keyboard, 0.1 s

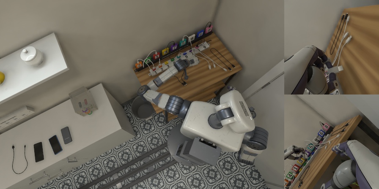R 484 1415 454, -92 -2 40, 40 -1 92, 96, tips 15 -12 123, 21 106 124, 4 106 125, -13 107 122, -28 104 102. L 234 1349 709, 7 88 48, -96 19 -19, 4, tips 18 -33 106, 18 -59 108, 6 -45 63, -10 -43 56, -22 -42 51. Base. Camera 2256, -13 94 32, 99 13 0

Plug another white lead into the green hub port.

L> a26 r4 w7 i4 q5 j3 x4
